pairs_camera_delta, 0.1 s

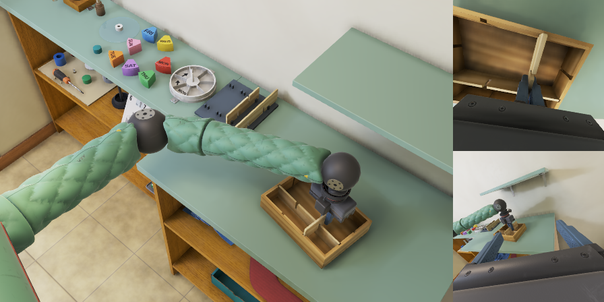R 281 415 820, 38 -68 63, 92 35 -18, 110. L 260 175 1272, 1 62 79, 62 62 -49, 4. Base. Camera 1979, 0 -62 -78

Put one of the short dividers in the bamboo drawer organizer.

R: position x=+0 y=+0 z=+0 rotation rx=+0.0 ry=+0.1 rz=-0.1 | L: position x=+0 y=+3 z=+5 grip=-4 | base forward=+0 left=+0 turn_left=+0.0
